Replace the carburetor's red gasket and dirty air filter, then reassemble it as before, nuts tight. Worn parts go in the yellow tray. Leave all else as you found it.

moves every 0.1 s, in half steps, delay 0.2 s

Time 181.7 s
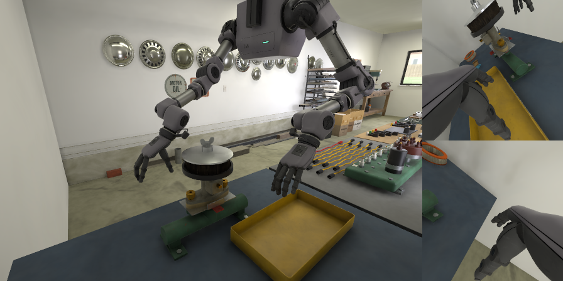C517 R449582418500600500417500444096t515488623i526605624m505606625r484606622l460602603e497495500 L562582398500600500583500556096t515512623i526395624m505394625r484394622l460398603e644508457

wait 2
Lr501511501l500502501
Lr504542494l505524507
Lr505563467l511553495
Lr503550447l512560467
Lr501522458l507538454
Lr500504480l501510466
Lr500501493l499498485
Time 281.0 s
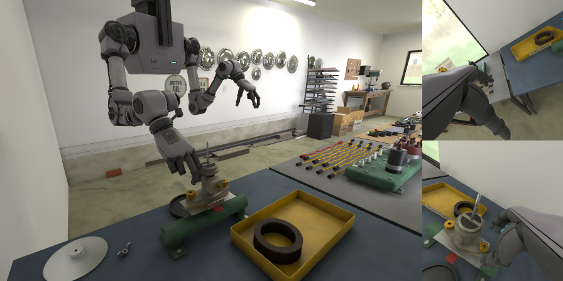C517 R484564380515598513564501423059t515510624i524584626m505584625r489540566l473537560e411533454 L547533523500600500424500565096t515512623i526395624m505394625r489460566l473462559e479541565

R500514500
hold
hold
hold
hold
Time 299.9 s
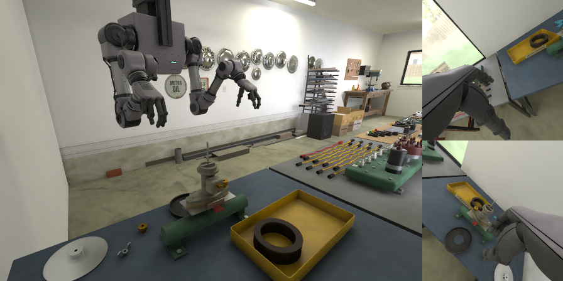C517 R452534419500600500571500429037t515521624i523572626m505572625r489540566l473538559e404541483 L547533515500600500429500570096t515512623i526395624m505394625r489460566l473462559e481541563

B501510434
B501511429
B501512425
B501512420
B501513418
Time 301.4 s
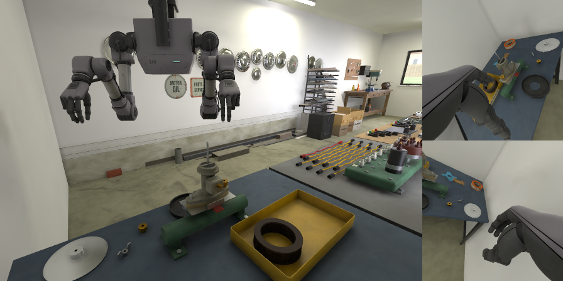C517 R376534443500600500502500400037t515521624i523572626m505572625r489540566l473538559e386541522 L512533445500600500498500600096t515512623i526395624m505394625r489460566l473462559e497541525

B500502485
hold
hold
hold
hold
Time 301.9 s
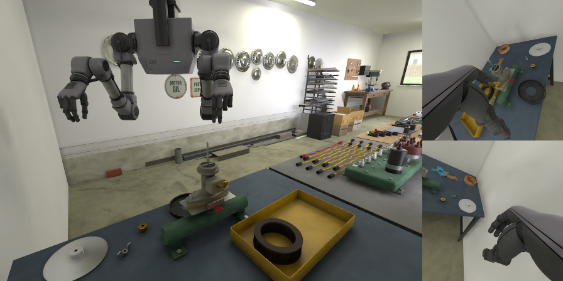C517 R371534447500600500495500400037t515521624i523572626m505572625r489540566l473538559e386541527 L506533440500600500505500600096t515512623i526395624m505394625r489460566l473462559e497541521

hold
L503506486500494502500i500501500m500501500
L509514470498488504500t500497501i500504501m500504500
L512526449498480508500t500493501i499507501m500507500
L513540433498472510500t500490501i499509501m500510500
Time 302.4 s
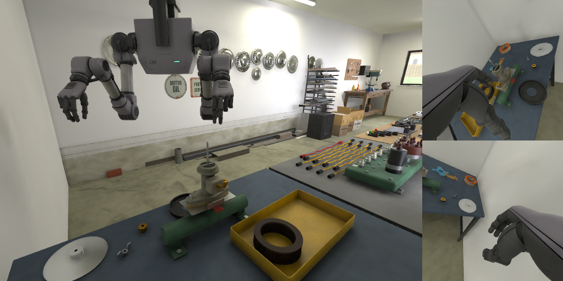C517 R371534447500600500495500400037t515521624i523572626m505572625r489540566l473538559e386541526 L506534439499600500501500600096t515512623i526396625m505394625r489460566l473462559e498541520

L512550421496470510500t500489500i499510500m500511500
L510556413496470510500t500490500i499510500m500511500
L508558414496472508500t500490500i499510500m500511500
L504560414496474508500t500492500i500502500m500504500
L502560420496474508500t501476498i499510499m500510498r500500498l500500498
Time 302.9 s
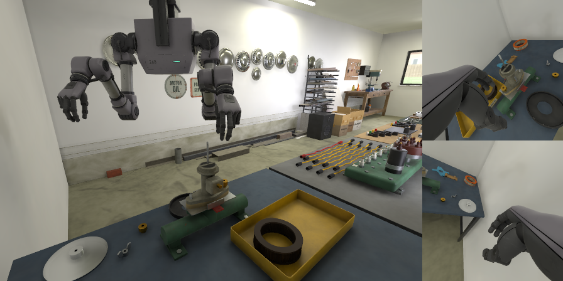C517 R371534447500600500495500400037t515521624i523572626m505572625r489540566l473538559e386541526 L509546419490599497477500597071t515497624i524411626m505410625r489460566l473462560e500540514

L502558426496476508500t500499500i500501500m500502500r500500501l500501500
L501554436496476506500t500495500i500504500m500505500r500500501l500501500
L500548448496478506500t500510500i500497500m500497501r500500501l500500501
L497542470496486504500i500499500
L497538486498492502500
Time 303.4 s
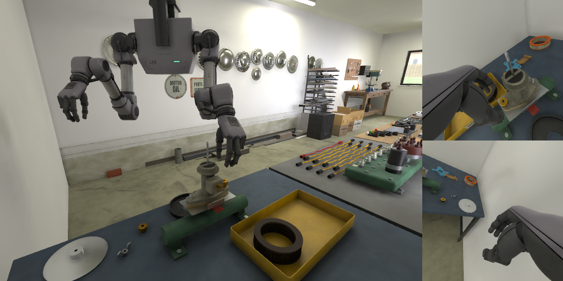C517 R371534447500600500495500400037t515521624i523572626m505572625r489540566l473538559e386541526 L510561400484598493456499590052t515485624i524417626m505418625r489460566l473463559e498537504

L498532496t500502500
L500524500
L502512500
hold
hold
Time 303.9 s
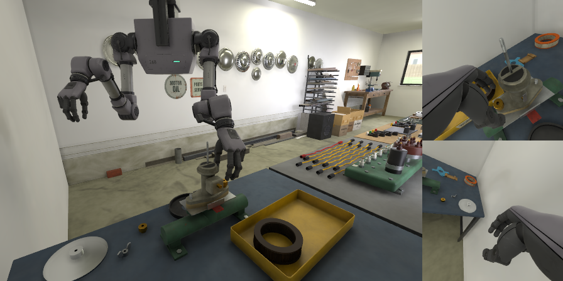C517 R371534447500600500495500400037t515521624i523572626m505572625r489540566l473538559e386541526 L509570397482598491451499587060t515491624i524416626m505415625r489460566l473463559e496536502

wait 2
L502504492
L503510484
L505522480
L503532484
L502532490
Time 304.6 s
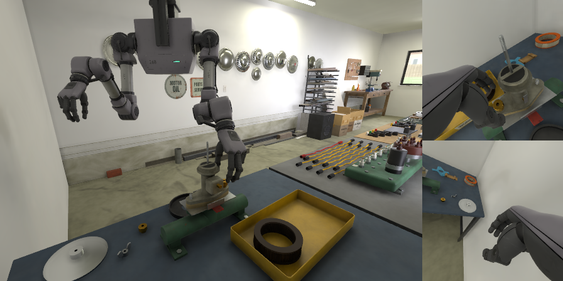C517 R371534447500600500495500400037t515521624i523572626m505572625r489540566l473538559e386541526 L510571395483598491451500587060t515491624i524416626m505415625r489460566l473463559e497535501

L502524494498500500500
L506514494
L507506488
L499500474
L492498464
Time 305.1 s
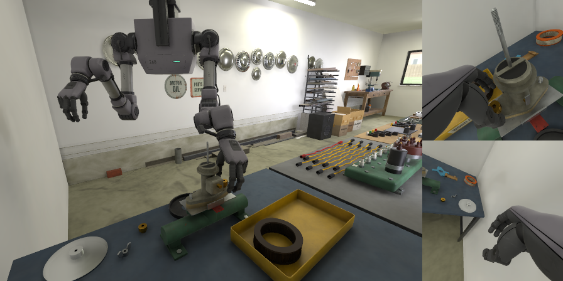C517 R371534447500600500495500400037t515521624i523572626m505572625r489540566l473538559e386541526 L511578392482598490451500587060t515491624i524416626m505415625r489460566l473463559e498535499

L502496460
L520496465t500495501
L537498484
L542500506t498495500
L533502526t495497500
